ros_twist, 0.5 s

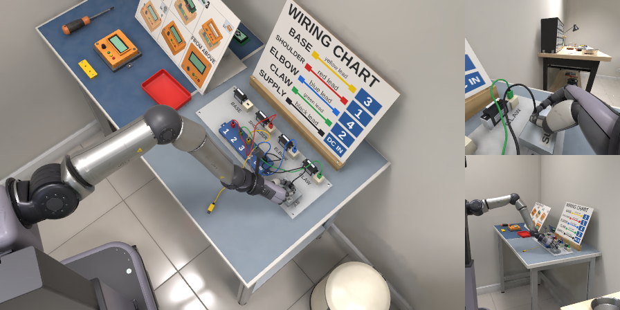R -33 -739 48, 19 -74 -65, -95 -30 5, 2, tips 14 29 104, 13 48 105, 5 38 53, -9 36 47. Base. Camera -394 -377 1286, 38 -18 -91, -38 -93 2

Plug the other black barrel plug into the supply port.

twist: {linear: {x: -0.001, y: 0.001, z: -0.013}, angular: {x: -0.05, y: -0.01, z: 0.00}}
gripper: {position: 0.000}
thumb: {thumb_x: -0.001, thumb_y: 0.006, thumb_z: -0.002}
index: {index_x: 0.000, index_y: -0.005, index_z: -0.003}
middle: {middle_x: 0.000, middle_y: 0.000, middle_z: 0.000}
ring: {ring_x: 0.000, ring_y: 0.000, ring_z: 0.000}
cmd_vel: {linear: {x: 0.000, y: 0.000}, angular: {z: 0.000}}
